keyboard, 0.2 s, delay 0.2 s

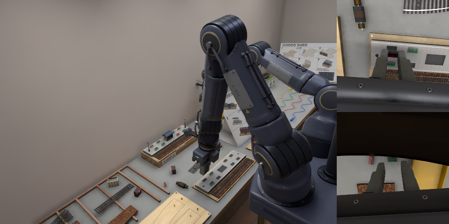R 153 665 1276, -11 99 8, 57 0 83, 26. L 77 650 745, -10 99 10, 70 0 72, 16. Base. Camera 720, -5 46 89, 100 10 0

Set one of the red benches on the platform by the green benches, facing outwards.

L> x3
